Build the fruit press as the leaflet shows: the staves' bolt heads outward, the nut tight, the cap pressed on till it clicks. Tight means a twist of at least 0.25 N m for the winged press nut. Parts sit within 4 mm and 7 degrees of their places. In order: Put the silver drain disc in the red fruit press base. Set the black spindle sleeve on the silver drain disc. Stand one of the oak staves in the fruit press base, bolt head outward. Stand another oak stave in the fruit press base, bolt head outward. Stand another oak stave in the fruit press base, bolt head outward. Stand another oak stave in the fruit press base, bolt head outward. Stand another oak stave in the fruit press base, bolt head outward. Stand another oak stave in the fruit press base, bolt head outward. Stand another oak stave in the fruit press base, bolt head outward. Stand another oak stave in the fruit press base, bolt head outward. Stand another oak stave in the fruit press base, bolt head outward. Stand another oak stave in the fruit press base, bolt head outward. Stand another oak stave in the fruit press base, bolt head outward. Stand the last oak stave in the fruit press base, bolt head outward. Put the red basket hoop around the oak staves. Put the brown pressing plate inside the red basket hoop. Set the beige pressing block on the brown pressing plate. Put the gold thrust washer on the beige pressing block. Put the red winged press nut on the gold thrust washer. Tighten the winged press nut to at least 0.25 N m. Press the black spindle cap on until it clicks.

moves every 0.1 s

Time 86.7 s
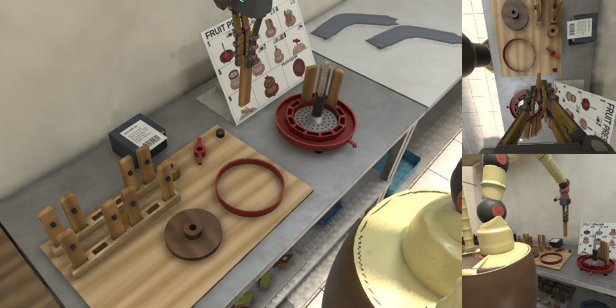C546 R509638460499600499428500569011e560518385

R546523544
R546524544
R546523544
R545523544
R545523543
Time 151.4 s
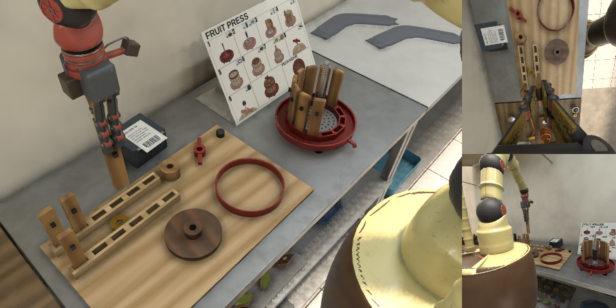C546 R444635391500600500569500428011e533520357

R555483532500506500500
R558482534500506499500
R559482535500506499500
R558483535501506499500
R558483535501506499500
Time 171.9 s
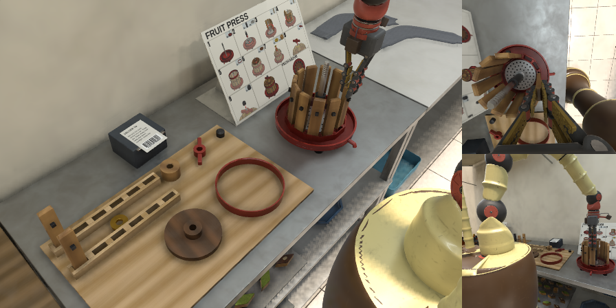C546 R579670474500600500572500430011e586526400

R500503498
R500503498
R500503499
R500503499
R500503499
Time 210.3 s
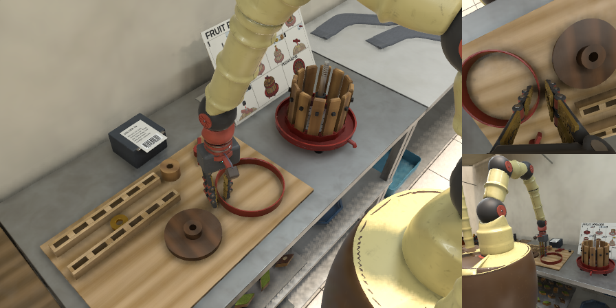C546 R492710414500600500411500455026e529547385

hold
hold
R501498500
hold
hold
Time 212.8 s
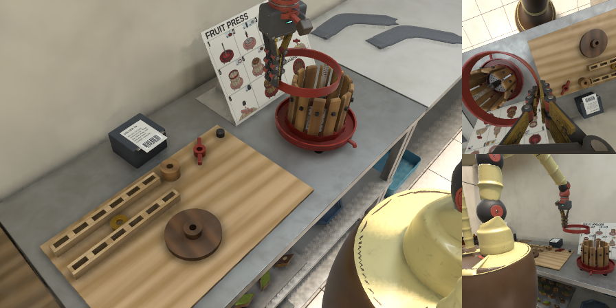C546 R527644455498600499414498450003e568514379

R539480541501499498500
R538485541
R534496537
R528508530501500499500
R518520518500500501500
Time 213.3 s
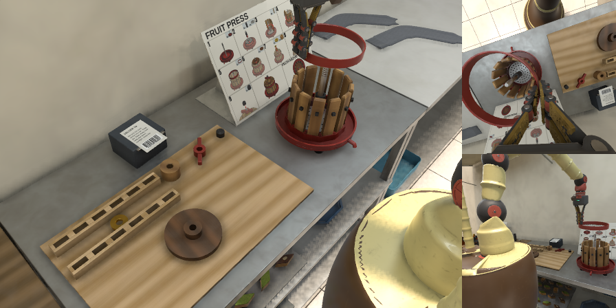C546 R545640475499600499414498449003e574517389

R509526508499500503500
R503527501497500505500
R500524498497500506500
R500520498497500506500
R500516498498501504500
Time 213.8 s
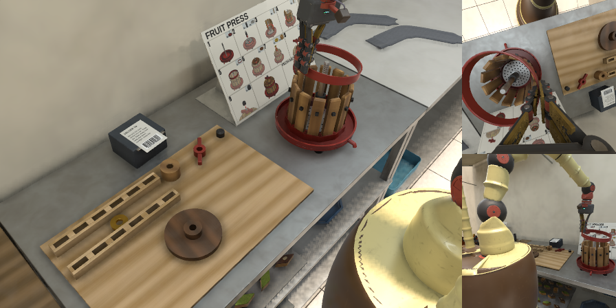C546 R547654477489599493415486449003e576524399

R500507499499501502500
R499501498
hold
hold
hold
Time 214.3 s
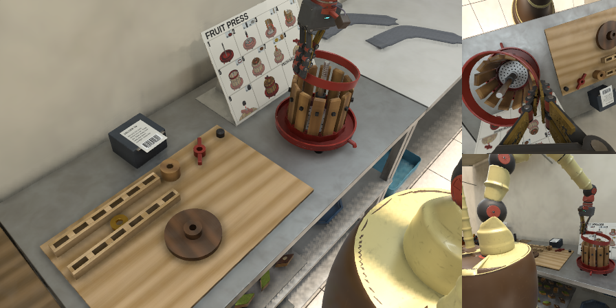C546 R547657477486599491415484450003e576526401

R501498499501500499500
hold
hold
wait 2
R499497498
R498497497
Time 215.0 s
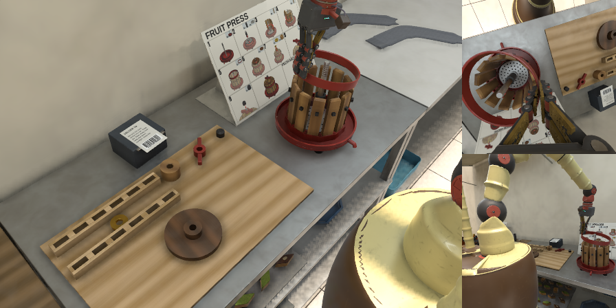C546 R547657477486599492415484450003e576526401

hold
hold
hold
R501498498
R501500498
R501502498
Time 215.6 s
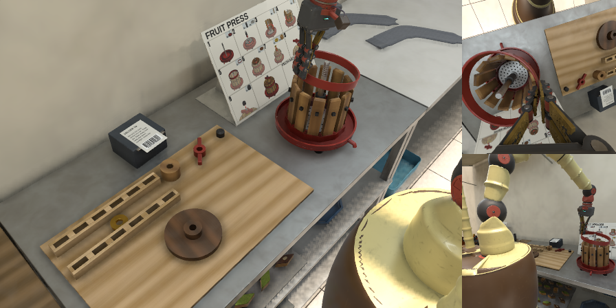C546 R547657477486599492415484450003e576526400

R500503498
R500503498
R500503498
R500503498
R500503498
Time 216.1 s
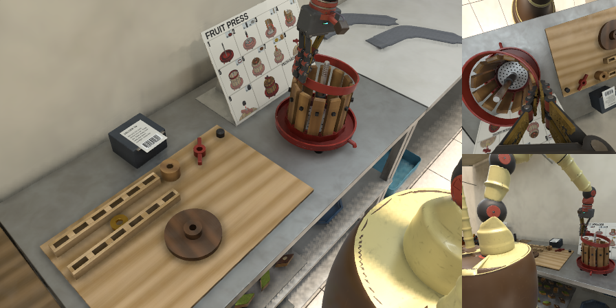C546 R547660476486599492415484450003e576527402

R500503499
R500503499
R500503498
R500503498
R500503498
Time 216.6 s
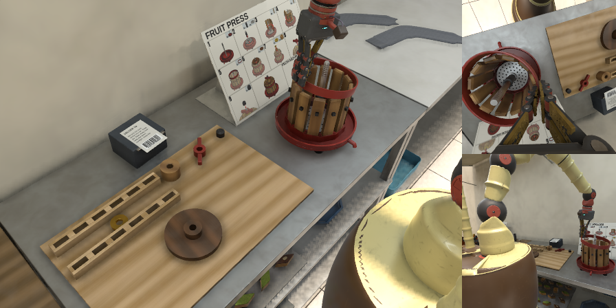C546 R547663476486599492415484450003e575528403

R500503498
R500503498
R500503499
R500503499
R500503499
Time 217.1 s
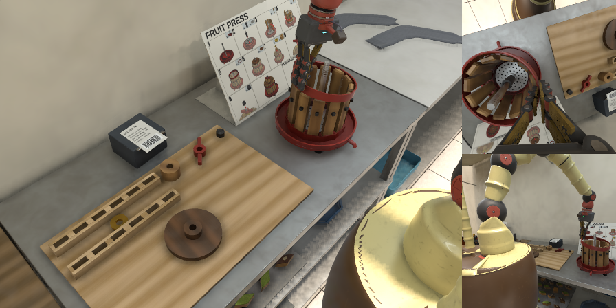C546 R547666476486599492415484450003e575530404

R500502498
R500502498
R500503498
R500503499
R500503499
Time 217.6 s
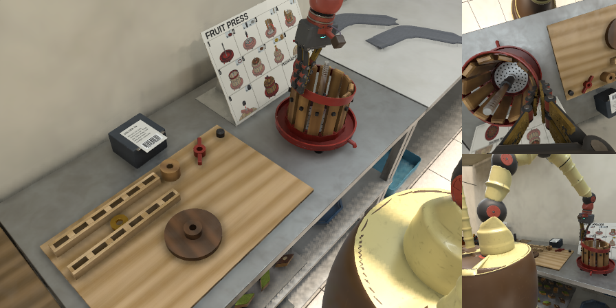C546 R547669476486599492415484450003e575531405

R500503498
R500502498
R500500498
R500497498
hold
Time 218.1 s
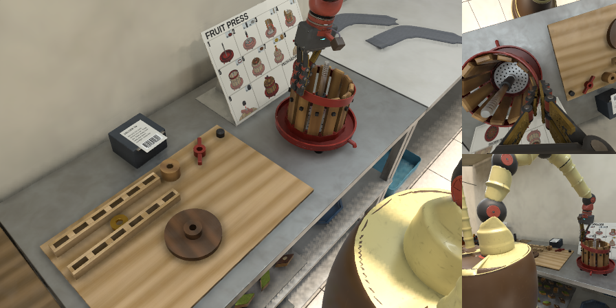C546 R547670476487599492415484450003e574532406

hold
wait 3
R500498499500500500514
R500499499500500500510
hold
R500498498
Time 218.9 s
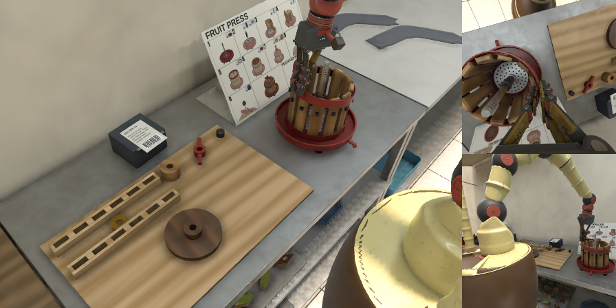C546 R547670477486599492415484450008e575532406

hold
hold
R500499498
R500496498
R500493498
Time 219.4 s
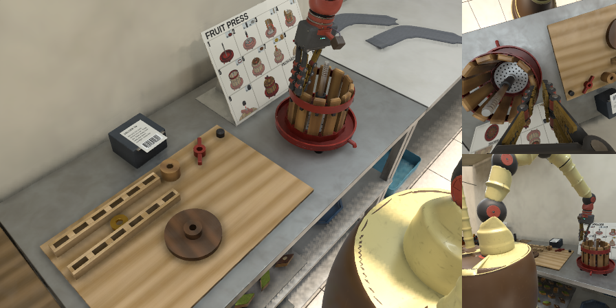C546 R547669476487599492415484450016e575532406

R500491499
R500492498
hold
R500497499
R500498499
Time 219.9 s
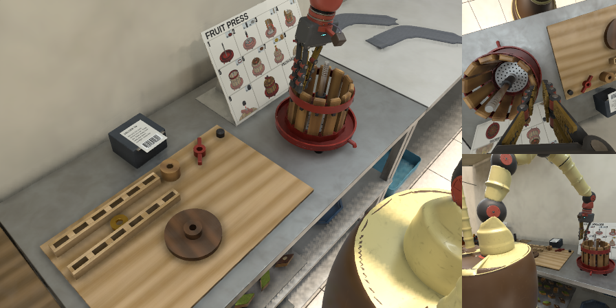C546 R547667476487599492415484450016e575531405

hold
R500496498
R499491497
R494488491500500500540
R485490480500499500540
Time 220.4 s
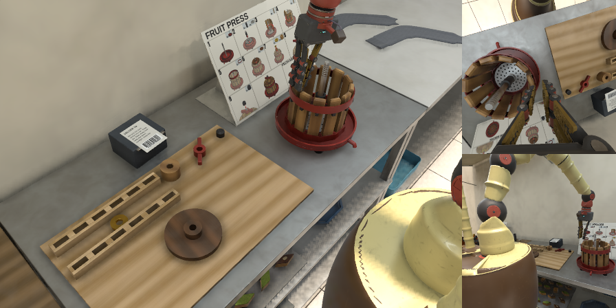C546 R546664474486599492415484450016e575529403

R476495468501499500540
R467499457501499500540
R461504450501499499540
R459507447501498497539
R460509447501498496500
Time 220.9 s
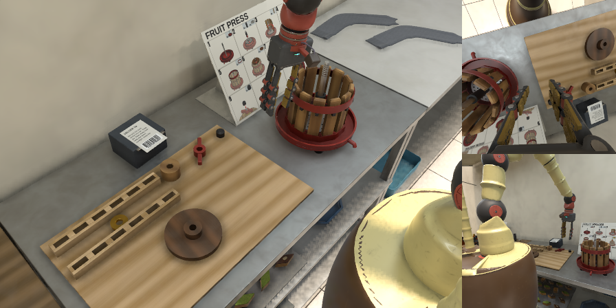C546 R527667451490599494416488447051e567523391

R460510447502498496500
R461511448502498497500
R461512447502498497500
R461512448502498497500
R461513449502497497500
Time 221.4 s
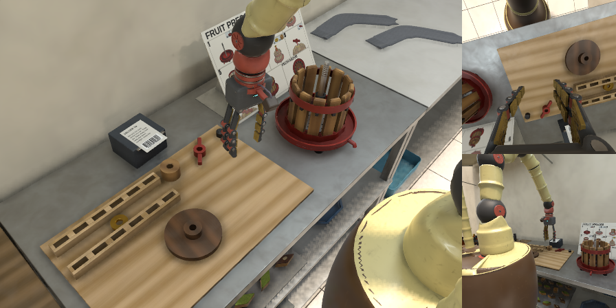C546 R505673423498600499417497444068e553522378

R462515449502497497500
R462516449
R462518449500498500500
R463520451
R466523454499499501500
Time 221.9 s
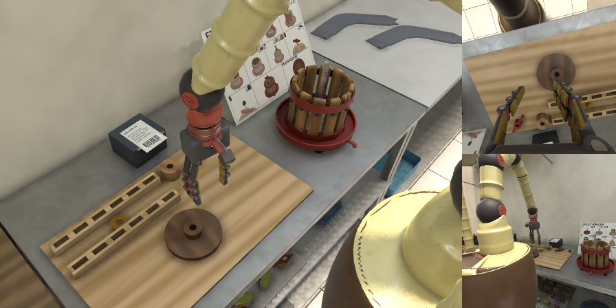C546 R485684396501600501419502441068e537527367

R471526461
R479526472
R489522485
R497514495
R501506499
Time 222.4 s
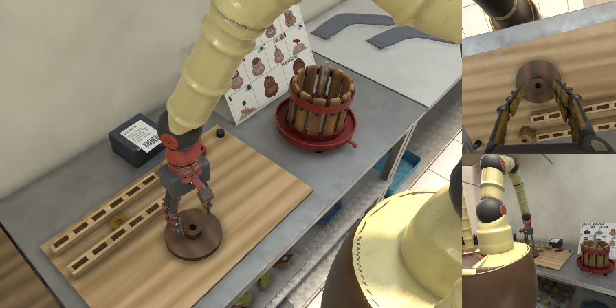C546 R477695386501600501420501441068e526536364

R502501500
R501499500
hold
hold
hold
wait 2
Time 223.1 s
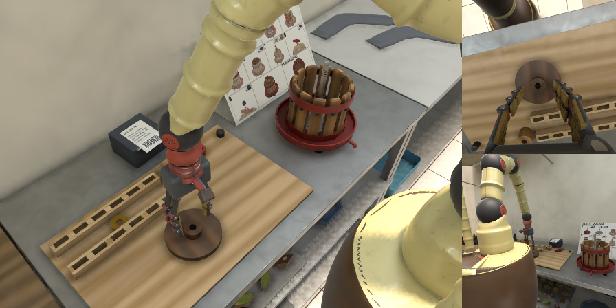C546 R477696386500600500420500441068e525536364

R502498501
R503498502
hold
hold
hold
R502504500
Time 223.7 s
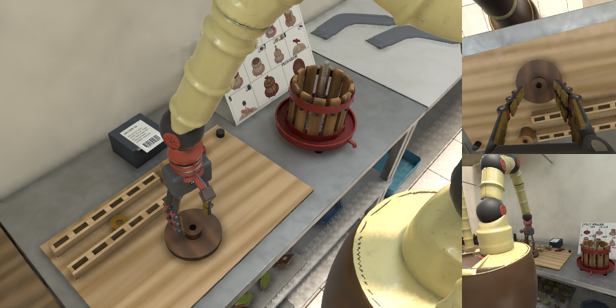C546 R477696387500600500420500441068e526536364

R502510501500499500500
R502518502
R501521502
R502519500
R500512500500500501466
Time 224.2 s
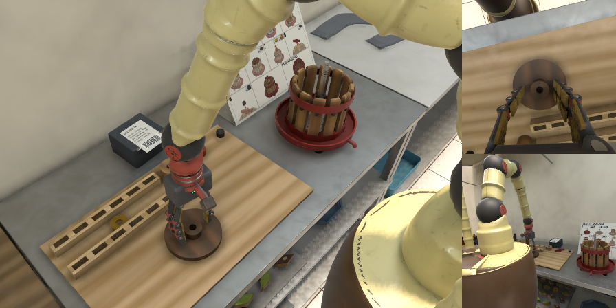C546 R477704387501600500420500440068e521543367

R502505499
hold
hold
hold
hold
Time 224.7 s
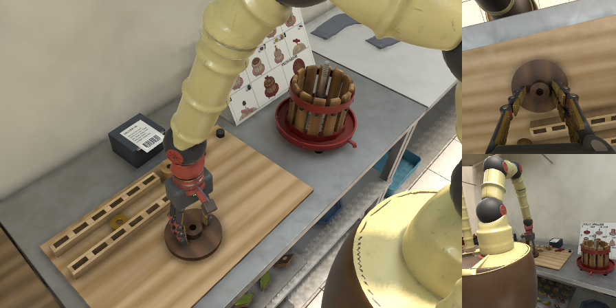C546 R477707387500600500420500440057e520544367

hold
hold
hold
hold
hold
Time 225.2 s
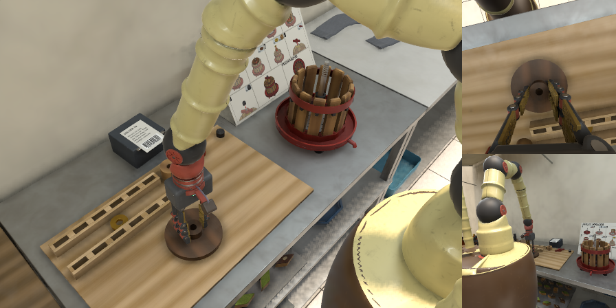C546 R477707387500600500420500440042e520544367

hold
R501497500
R501491500
R502482501500500500490
R506469506
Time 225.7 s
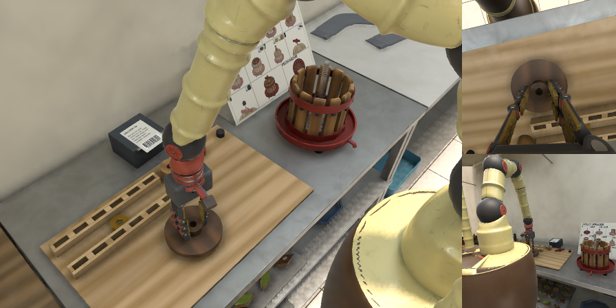C546 R478702388500600500420500440042e522542367

R512457513
R522451524
R531451534
R537455541
R539459545
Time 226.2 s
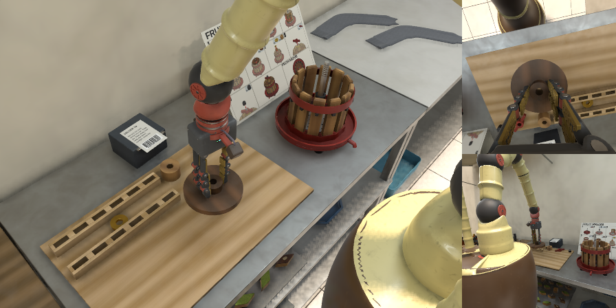C546 R491679403499600500420499440042e540526369

R541463546
R542466547
R543468548
R544470548
R544470549
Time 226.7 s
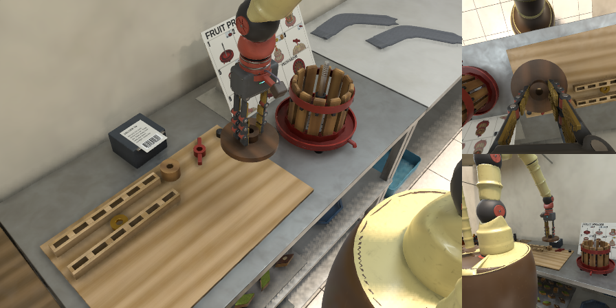C546 R513663428499600499420499440042e558517373

R544471549
R544473550
R545474551
R546475551
R546475551
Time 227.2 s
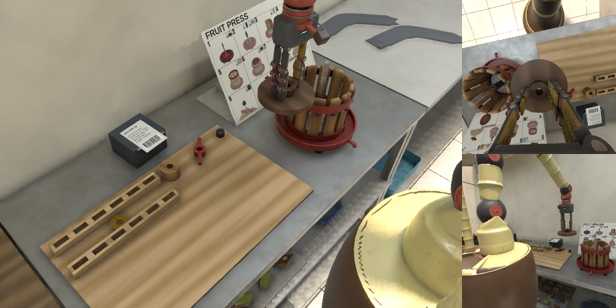C546 R536650454500600499420499440042e570515380

R546476551
R546478551
R545481551
R544485549
R538493542501500500500
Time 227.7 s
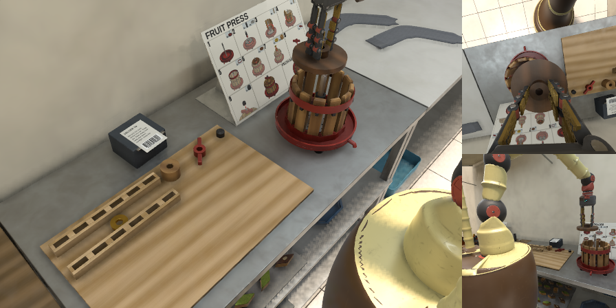C546 R559640481500600499420499440042e578518392

R530502532
R517509519
R507512507
R501508500
R500503498
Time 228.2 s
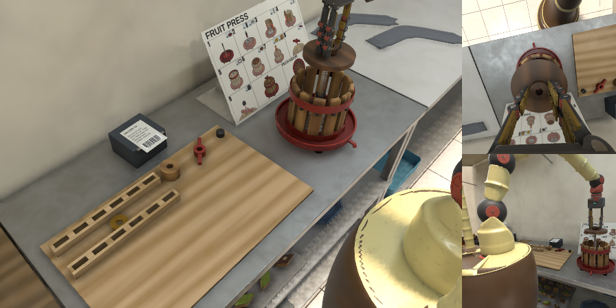C546 R565645488500600500420500440042e581522399

hold
hold
hold
hold
hold
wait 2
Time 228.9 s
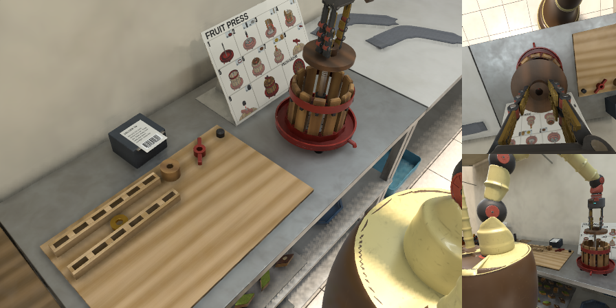C546 R566646488500600500420500440042e581522399

R499497497
R498497496
hold
hold
hold
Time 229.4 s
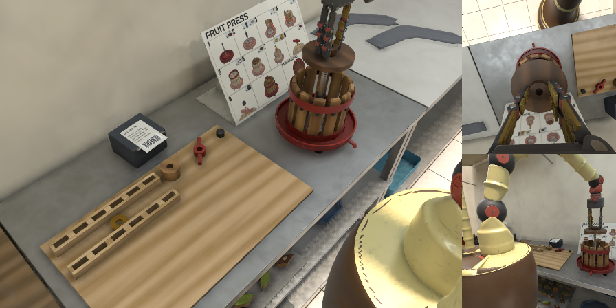C546 R565645488500600500420500440042e581522399

R500498499
R500500498
R500502498
R500504498
R500503498
R501503498
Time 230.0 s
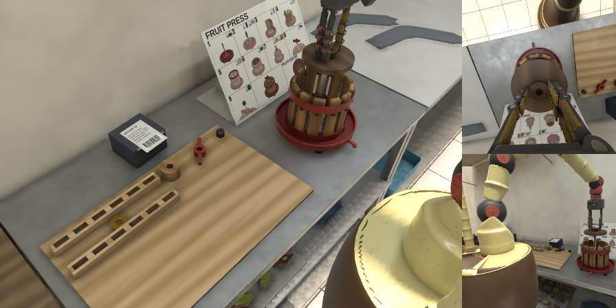C546 R565648488500600500420500440042e580523400

R501503498
R500503498
R499503498
R499503498
R500503498
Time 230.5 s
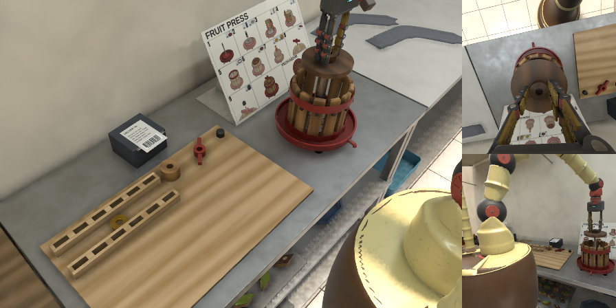C546 R565651487500600500420500440042e580524401

R500503499
R500503499
R500501498
hold
hold
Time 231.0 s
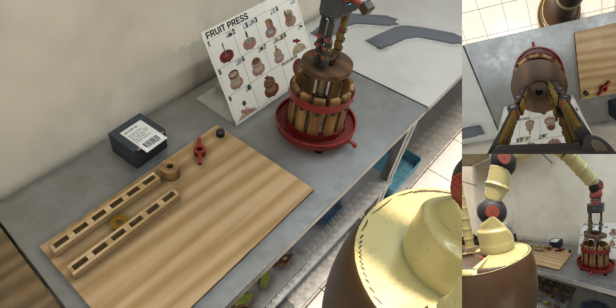C546 R565653488500600500420500440042e580525402

R500503498
R500510498
R500522499
R500530499
R500536498
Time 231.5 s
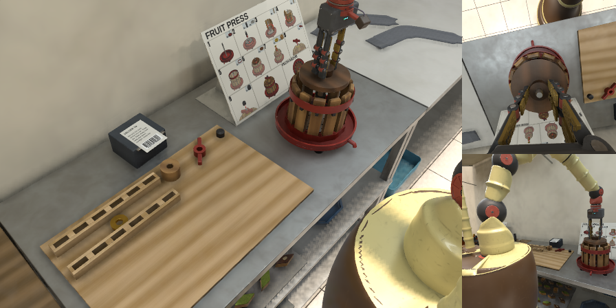C546 R565664488500600500420500440042e579529406

R500535498
R500527498
R500518498
R500509498
R500506498
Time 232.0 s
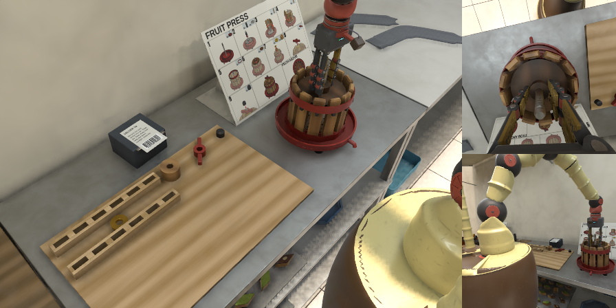C546 R565676488500600500420500440042e579536411

hold
hold
R500500498500500500516
hold
hold
hold
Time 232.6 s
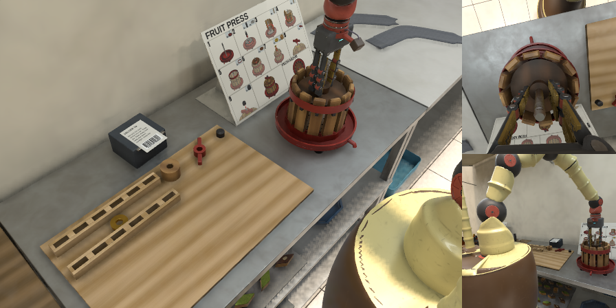C546 R565676488500600500420500440043e578536412

hold
hold
hold
hold
R500497498
R500492499
